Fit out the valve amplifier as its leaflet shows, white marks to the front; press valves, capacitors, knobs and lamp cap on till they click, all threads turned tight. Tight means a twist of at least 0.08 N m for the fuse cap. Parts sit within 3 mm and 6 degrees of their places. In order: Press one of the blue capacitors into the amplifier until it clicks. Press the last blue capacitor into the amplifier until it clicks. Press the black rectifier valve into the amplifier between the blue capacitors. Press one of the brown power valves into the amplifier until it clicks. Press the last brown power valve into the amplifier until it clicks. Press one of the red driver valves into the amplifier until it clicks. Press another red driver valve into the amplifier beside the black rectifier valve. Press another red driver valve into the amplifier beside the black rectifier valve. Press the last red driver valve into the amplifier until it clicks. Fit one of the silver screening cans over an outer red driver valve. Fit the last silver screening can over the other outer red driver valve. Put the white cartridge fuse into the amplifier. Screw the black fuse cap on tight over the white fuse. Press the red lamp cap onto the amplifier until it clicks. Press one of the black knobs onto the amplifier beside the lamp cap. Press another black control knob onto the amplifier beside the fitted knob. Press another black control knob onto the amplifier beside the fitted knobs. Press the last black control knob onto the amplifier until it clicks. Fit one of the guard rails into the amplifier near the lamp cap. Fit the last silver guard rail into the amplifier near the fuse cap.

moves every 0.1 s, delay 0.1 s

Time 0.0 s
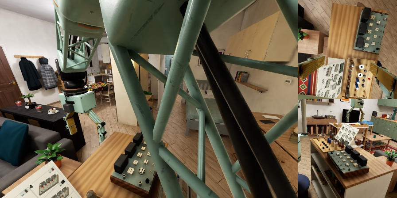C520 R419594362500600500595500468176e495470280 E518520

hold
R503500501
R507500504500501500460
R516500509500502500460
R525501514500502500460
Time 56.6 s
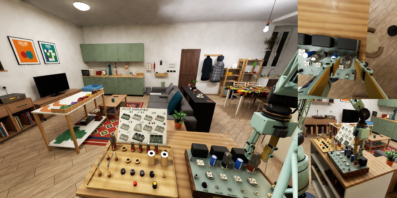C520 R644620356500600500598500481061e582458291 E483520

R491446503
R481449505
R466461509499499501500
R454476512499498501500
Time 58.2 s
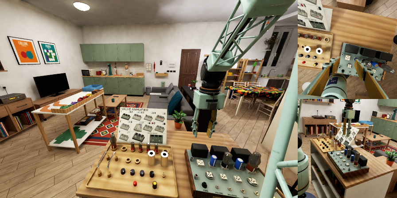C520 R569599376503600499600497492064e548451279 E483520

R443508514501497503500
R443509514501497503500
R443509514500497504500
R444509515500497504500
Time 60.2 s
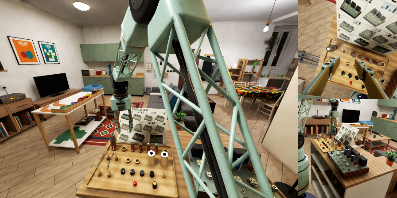C520 R454615406502600499599498510064e504469320 E483520

R452509513501497503500
R461510510
R475511506
R489512503501499502500
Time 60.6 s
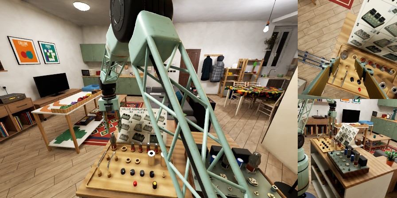C520 R434618412502600499599498513064e492477327 E483520

R497507501
hold
hold
hold
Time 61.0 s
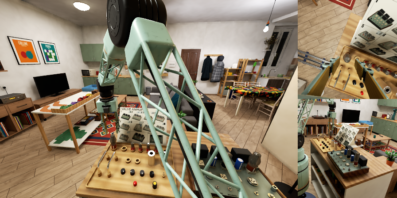C520 R431621412501600500599499514064e490478329 E483520

R500505500
R500509500
R499517501
R499523501
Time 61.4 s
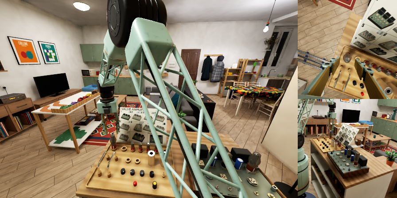C520 R431624412500600500599500514064e489479330 E483520

R500528500
R500528500
R500527500
R500526500
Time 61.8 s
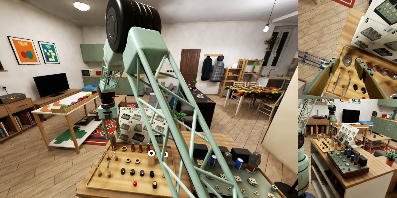C520 R431634413500600500599500514064e487482333 E483520

R500519500
R500511499
R500505500
R500502500500501500500
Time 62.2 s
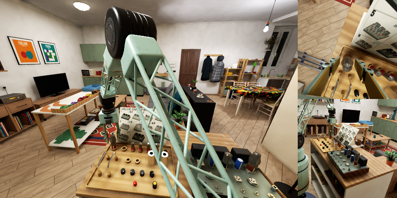C520 R431642412500600500599500514064e485485336 E483520

hold
R500500500500500500460
R500499500500500500460
R500500500500500500460
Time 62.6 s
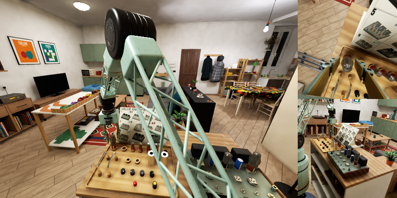C520 R431643412500600500599500513064e485486337 E483520

R500500500500500500460
R500500500500500500460
R500500500500500500490
R500500500500500500490
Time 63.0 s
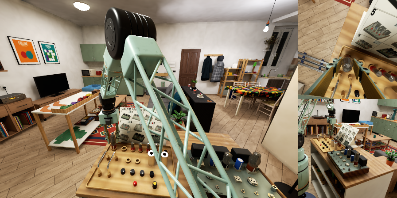C520 R431643413500600500599500513045e485486337 E483520

R500500500500500500490
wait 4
R500495500
R500488500
R501477499
R504468499
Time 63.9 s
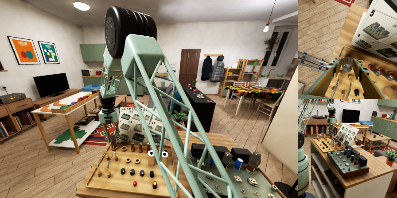C520 R431640412500600500599500513045e485485336 E483520

R513459496
R523456493
R536464490499502500500
R546476487499504500500
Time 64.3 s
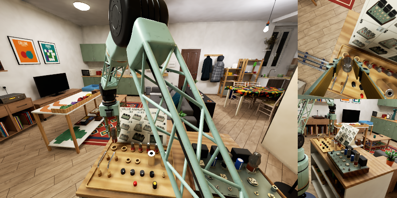C520 R438622410499600501599501513045e496474325 E483520

R551488485499504499500
R553494484499503498500
R554498484499503498500
R555498483498503498500
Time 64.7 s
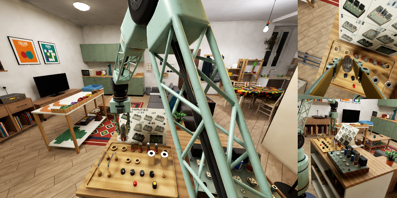C520 R459618404498600501600502507045e510466316 E483520

R555498484499503498500
R555498484499503498500
R554498484499503498500
R554498484499504497500
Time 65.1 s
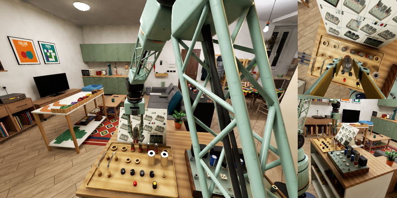C520 R483617396498600501600502503045e522460308 E483520

R555499484499504497500
R555499484499503497500
R555498484499503498500
R554498484499503498500
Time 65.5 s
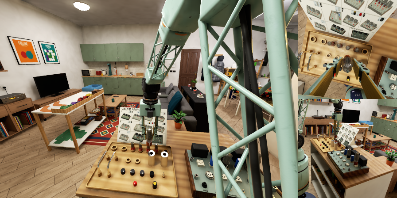C520 R505616389498600501600502498045e532456300 E483520

R554498484499503497500
R554498484499503497500
R555498484499503497500
R555499484499504497500
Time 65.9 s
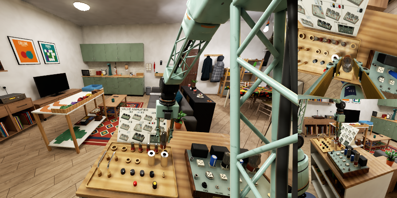C520 R525615383497600500600503494045e539454294 E483520

R555499484499504497500
R555499484499503497500
R555498484499503497500
R554499483499503496500
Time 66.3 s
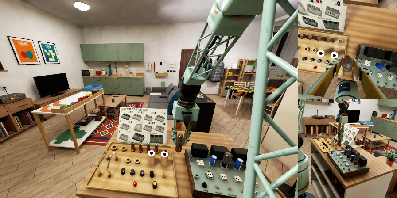C520 R548615376497600501599503489045e546452287 E483520

R554501484499503496500
R551504485499503496500
R540514488
R526523492499501497500
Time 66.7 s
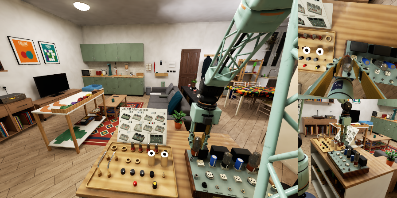C520 R573615368497600501599503484045e553452284 E483520

R513522497499501496500
R504515499
R500507500500500498500
hold
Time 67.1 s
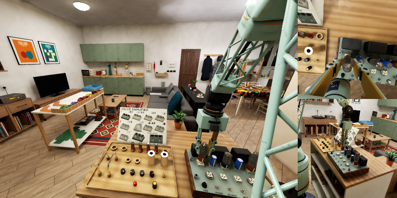C520 R578623367500600500599500483045e555453289 E483520

hold
hold
hold
R500502500
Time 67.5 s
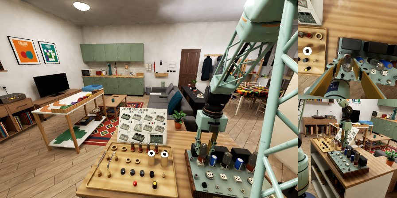C520 R578623367500600500599500483045e555453289 E483520

R500505501
R500506501
R500505500
R500504500
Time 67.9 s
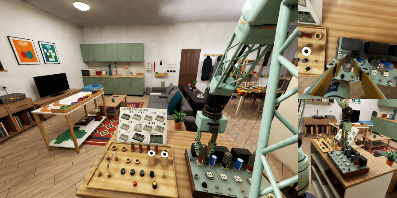C520 R578625367500600500599500483045e555454290 E483520

R500504500
R500504500
R500505500
R500506500
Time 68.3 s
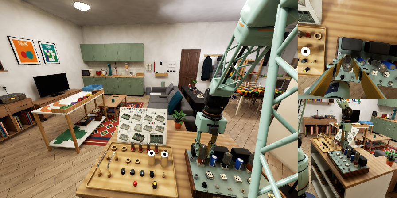C520 R578627367500600500599500483045e556454292 E483520

R500507500
R500507500
R500509500
R500510500
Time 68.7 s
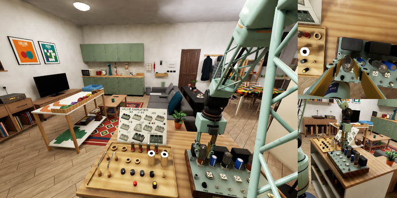C520 R578628367500600500599500483045e556454293 E483520

R500511499
hold
hold
R500508500
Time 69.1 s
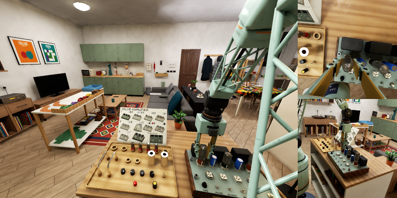C520 R578629367500600501599500483045e556454293 E483520

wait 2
R500505500
R500502500499500500516
R500501500
hold
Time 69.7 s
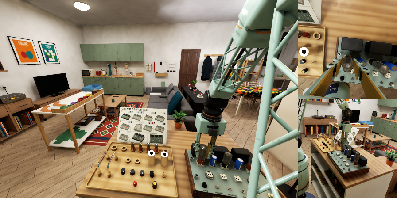C520 R578629367500600500599500483046e556454293 E483520

hold
hold
hold
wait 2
R500495500
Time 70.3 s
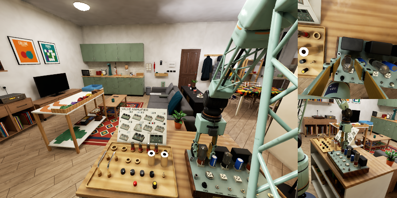C520 R578629367500600500599500483061e556455294 E483520

R500488500
R500477499
R500468500
R500457500
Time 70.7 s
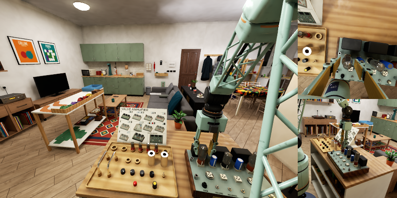C520 R578620367500600500599500483061e554453286 E483520

R498450501
R492447505
R483453510
R470475517499503501500
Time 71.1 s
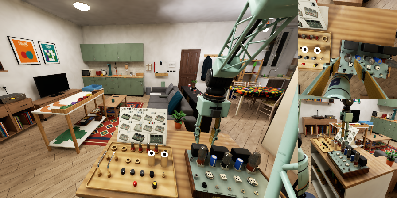C520 R575601368501600501599500483061e550450275 E483520

R459498523499505501482
R454517526499505501500
R455525525500505501500
R457529523501505502500
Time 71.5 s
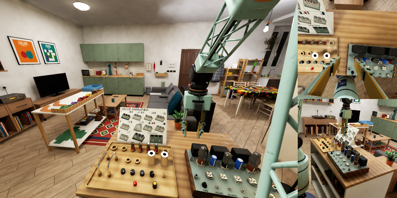C520 R559601378502600499597498477057e548451279 E483520

R457530524501504503500
R457530523501504503500
R456530523502504503500
R456530523502504503500
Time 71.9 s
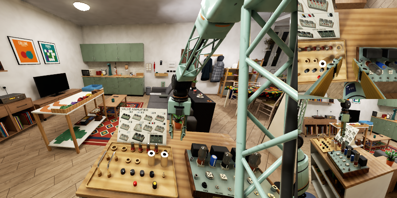C520 R541614388502600498595497470043e543454295 E483520

R457530523502505503500
R457530524501505502500
R459529522502504502500
R464527519502503502500
